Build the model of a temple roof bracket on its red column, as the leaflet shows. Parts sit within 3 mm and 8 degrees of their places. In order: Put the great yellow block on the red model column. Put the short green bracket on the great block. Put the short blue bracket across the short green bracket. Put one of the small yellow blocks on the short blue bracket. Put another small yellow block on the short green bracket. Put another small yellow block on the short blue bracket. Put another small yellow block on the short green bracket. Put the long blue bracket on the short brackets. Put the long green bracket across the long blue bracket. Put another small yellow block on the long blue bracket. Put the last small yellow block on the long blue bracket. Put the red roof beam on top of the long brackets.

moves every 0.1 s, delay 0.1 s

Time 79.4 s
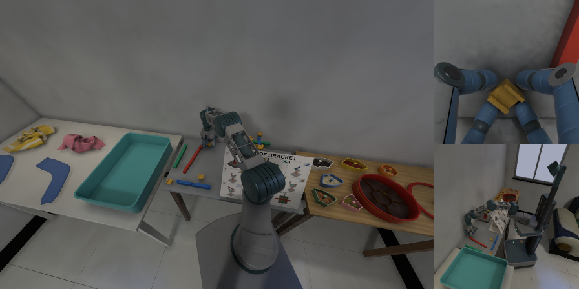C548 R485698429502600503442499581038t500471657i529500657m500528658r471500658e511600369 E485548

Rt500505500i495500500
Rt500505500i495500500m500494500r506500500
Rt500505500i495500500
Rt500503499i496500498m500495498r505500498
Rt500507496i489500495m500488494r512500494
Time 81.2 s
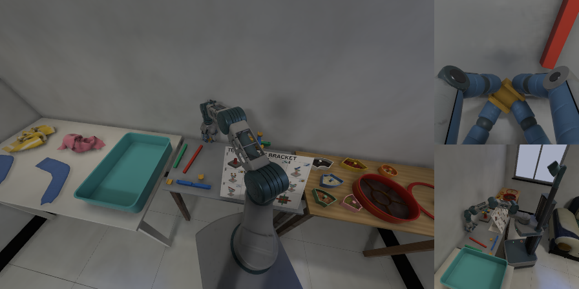C548 R486681428502600504439498579024t500478657i522500657m500521658r479500657e515590365 E485548

R533460481499490500500
R539469477499490500500
R544476474499490500500
R546480473499489499500
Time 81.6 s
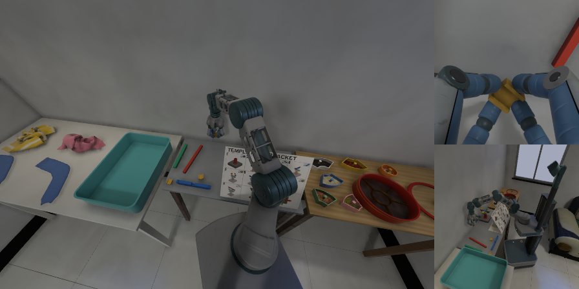C548 R499664420501600504428498570024t500478657i522500657m500521658r479500657e527575356 E485548

R548482474499488499500
R549483476499488500500
R550483479499489500500
R551483482499489500500
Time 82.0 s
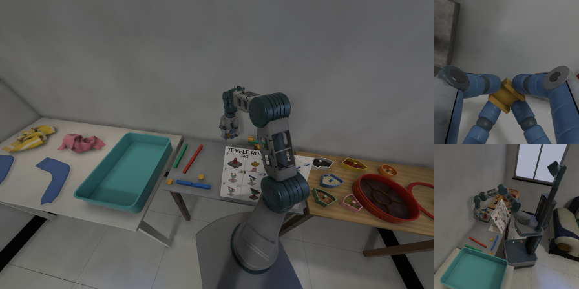C548 R519656410501600504418498557024t500478657i522500657m500521658r479500657e542564344 E485548

R552482485499488499500
R553482489499488499500e529494481
R553483492499489500500
R553483494499490500500
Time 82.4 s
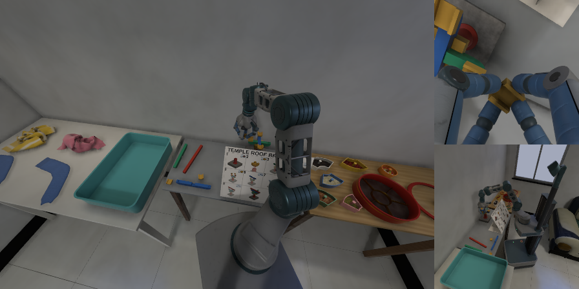C548 R541648404500600504409499541024t500478657i522500657m500521658r479500657e555559334 E485548

R554484497499490500500
R554488498500490499500
R553497498500491499500
R543512498500492500500
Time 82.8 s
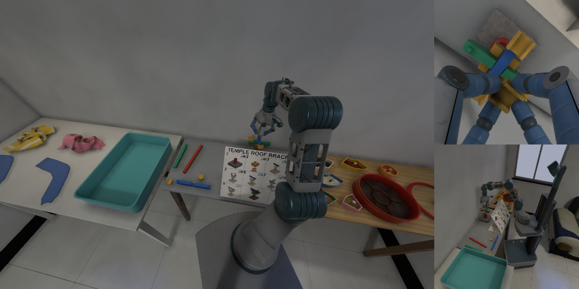C548 R564642402500600503404499527024t500478657i522500657m500521658r479500657e565559330 E485548

R531526498500493500500
R517530499
R507526500500498499500
R501516500
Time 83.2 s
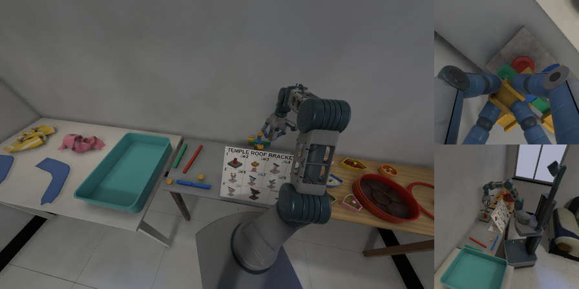C548 R578650402499600503402498517024t500478657i522500657m500521658r479500657e572561332 E485548

hold
R500501500
hold
hold
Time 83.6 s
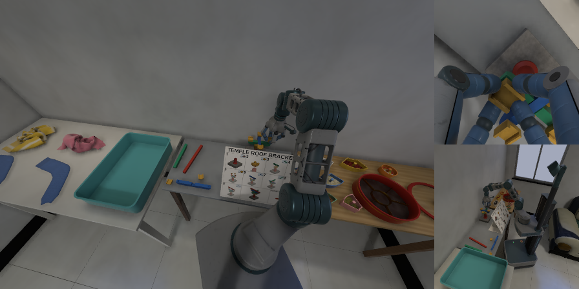C548 R579655402500600503401499516024t500478657i522500657m500521658r479500657e572563333 E485548

hold
hold
R499501499500500501500t500510496i482500491m501481490r516500492
R498503499499500503500
R499505500
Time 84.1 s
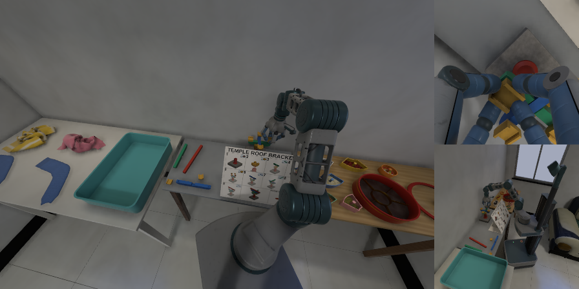C548 R579655402499600503401499516024t500478657i522500657m500521658r479500657e572563333 E485548

R500507501
R500506500
R500504499
R500503500
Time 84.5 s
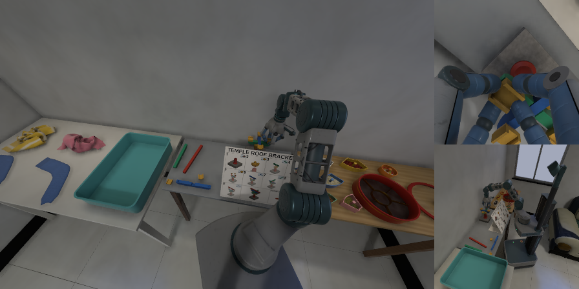C548 R578657402497600502401497516024t500478657i522500657m500521657r479500657e573564334 E485548

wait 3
Rt500508497i486500493m501486493r512500494
Rt500503499i495500498m500495498r504500498
Rt500499500i501500500m500501500r499500500
Rt500497500i503500500m500503500r497500500
